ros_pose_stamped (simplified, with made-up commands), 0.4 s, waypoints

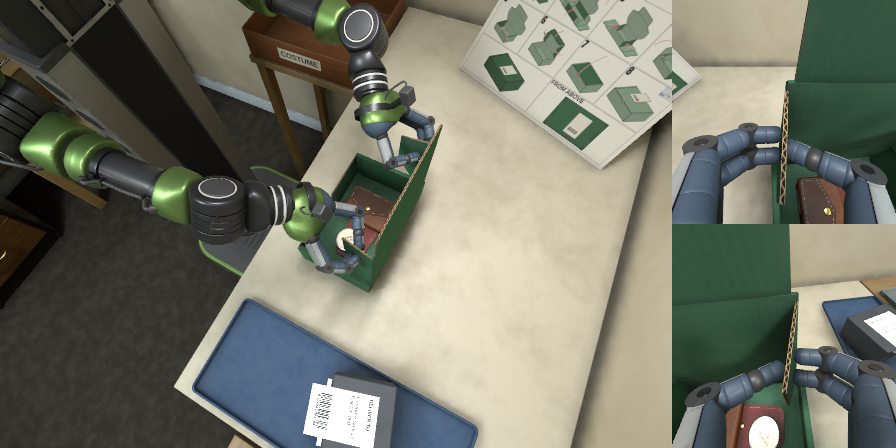R 548 -123 169, 83 -1 -56, -1 -100 0, 6, tips 0 -7 129, 12 18 131, -12 15 131. L 566 84 168, 82 -15 -56, -17 -98 0, 0, tips 0 7 125, 12 -10 129, -12 -10 129. Base. Camera 628 -262 706, -25 28 -93, 87 48 -9
right_pose: {position: {x: 0.5479, y: -0.1225, z: 0.1688}, orientation: {x: 0.882, y: -0.004, z: 0.471, w: 0.002}}
right_gripper: {position: 0.0061}
right_thumb: {thumb_x: 0.0000, thumb_y: -0.0070, thumb_z: 0.1292}
right_index: {index_x: 0.0115, index_y: 0.0177, index_z: 0.1314}
right_middle: {middle_x: -0.0115, middle_y: 0.0147, middle_z: 0.1308}
left_pose: {position: {x: 0.5664, y: 0.0844, z: 0.1677}, orientation: {x: 0.879, y: -0.076, z: 0.470, w: 0.043}}
left_gripper: {position: 0.0000}
left_thumb: {thumb_x: 0.0000, thumb_y: 0.0066, thumb_z: 0.1248}
left_index: {index_x: 0.0115, index_y: -0.0101, index_z: 0.1286}
left_middle: {middle_x: -0.0115, middle_y: -0.0098, middle_z: 0.1286}
base: {forward: 0.0000, left: 0.0000, turn_left: 0.000}

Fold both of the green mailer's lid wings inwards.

right_pose: {position: {x: 0.5484, y: -0.1226, z: 0.1676}, orientation: {x: 0.883, y: -0.001, z: 0.470, w: 0.001}}
right_gripper: {position: 0.0000}
right_thumb: {thumb_x: 0.0000, thumb_y: 0.0000, thumb_z: 0.1232}
right_index: {index_x: 0.0115, index_y: 0.0064, index_z: 0.1268}
right_middle: {middle_x: -0.0115, middle_y: 0.0057, middle_z: 0.1268}
left_pose: {position: {x: 0.5666, y: 0.0830, z: 0.1671}, orientation: {x: 0.879, y: -0.079, z: 0.469, w: 0.043}}
left_gripper: {position: 0.0002}
left_thumb: {thumb_x: 0.0000, thumb_y: 0.0026, thumb_z: 0.1239}
left_index: {index_x: 0.0115, index_y: -0.0045, index_z: 0.1266}
left_middle: {middle_x: -0.0115, middle_y: -0.0026, middle_z: 0.1261}
base: {forward: 0.0000, left: 0.0001, turn_left: 0.000}
